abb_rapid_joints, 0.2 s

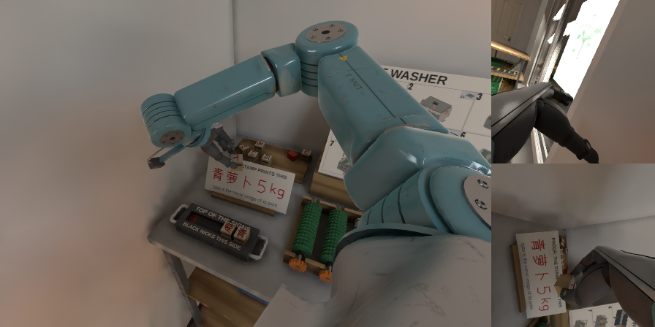R joints 112 50 -116 112 67 -115 95, 415 -388 182, -45 -37 -81, 64 -77 0, 14, tips 15 27 124, 15 66 125, 6 45 63. L joints -29 5 -20 131 97 68 -32, 344 296 83, 92 17 -35, 12 -98 -16, 96, tips 15 12 123, 21 -106 124, 4 -106 125. Torso joints 342. Base. Head -50 41. Camera 109 -66 547, 48 -58 -65, -77 -64 0
T_ROB_R: MoveAbsJ [111.6,50.2,-116.4,112.1,66.7,-115.0,94.6], vmax, fine, tool0;
T_ROB_R: g_MoveTo 13.5;
T_ROB_R: Set_thumb [15.2,26.9,124.1];
T_ROB_R: Set_index [15.3,66.0,125.1];
T_ROB_R: Set_middle [6.5,44.8,62.7];
T_ROB_L: MoveAbsJ [-28.6,4.9,-20.2,130.7,97.1,67.9,-31.8], vmax, fine, tool0;
T_ROB_L: g_MoveTo 96.0;
T_ROB_L: Set_thumb [15.1,11.9,123.1];
T_ROB_L: Set_index [21.2,-105.6,124.3];
T_ROB_L: Set_middle [4.1,-106.2,125.3];
Set_torso [341.7];
Set_base [0.0,0.0,0.0];
Set_head [-50.5,40.6];

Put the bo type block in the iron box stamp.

T_ROB_R: MoveAbsJ [111.1,37.5,-122.3,104.0,83.2,-113.0,113.5], vmax, fine, tool0;
T_ROB_R: g_MoveTo 0.0;
T_ROB_R: Set_thumb [17.2,45.4,119.0];
T_ROB_R: Set_index [18.3,48.4,119.6];
T_ROB_R: Set_middle [6.5,44.8,62.8];
T_ROB_L: MoveAbsJ [-28.6,4.9,-20.3,130.4,97.0,67.9,-31.6], vmax, fine, tool0;
Set_torso [343.4];
Set_head [-50.3,40.6];
